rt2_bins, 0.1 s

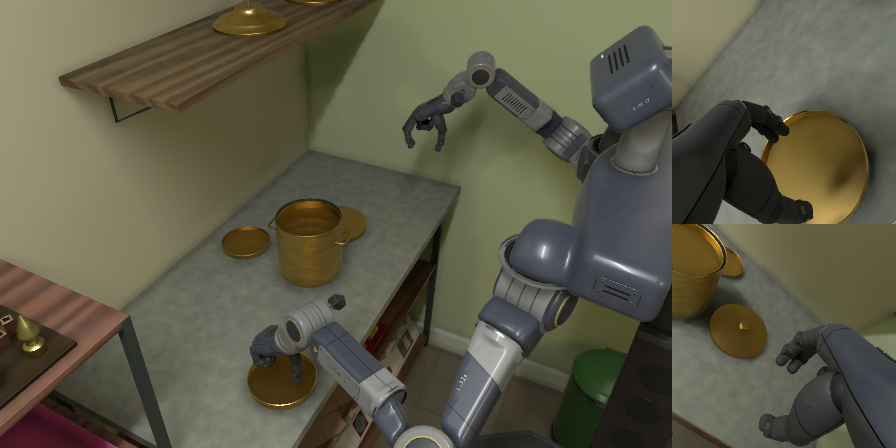R 544 -269 288, 0 1 -100, 97 25 0, 54, tips 15 12 125, 24 81 125, 6 81 125, -10 40 66, -21 39 59. L 497 361 58, -3 0 -100, -100 9 3, 74, tips 15 -2 125, 24 -91 126, 6 -91 125, -10 -40 66, -22 -39 60. Base. Camera -68 898 970, 50 -64 -58, -80 -61 -1

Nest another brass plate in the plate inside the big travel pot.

0 128 128 128 128 128 128 112 128 128 128 128 128 128 128 128 128 128 128 128 128 128 128 128 128 121 130 128 130 52 128 128 128 128 128 128 128 128 128 128 128 128 128 128 128 128 128 128
